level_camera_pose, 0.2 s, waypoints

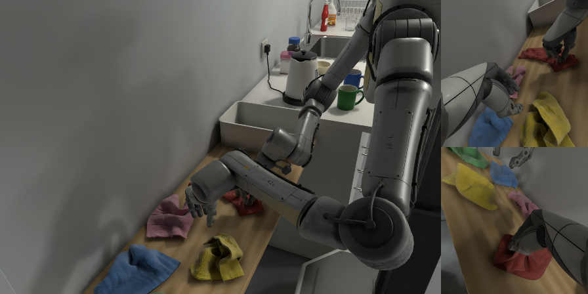R 46 773 862, 0 100 -1, -99 0 -15, 0, tips 18 46 135, 18 56 136, 7 47 78, -11 43 69. L -81 675 698, 0 100 1, 43 0 -90, 30, tips 15 -27 134, 25 -73 135, 6 -74 135, -11 -74 131. Camera 818, -3 54 84, 100 6 0
R512693466500600499401500485000t500500500i500500500m500500500r500500500 L480669424500600501543500410030t500500500i500500500m500500500r500500500

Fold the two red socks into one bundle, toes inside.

Rt504534482i507466481m500500498r500500497 L480669424500600501543500410029i500499500m500499501
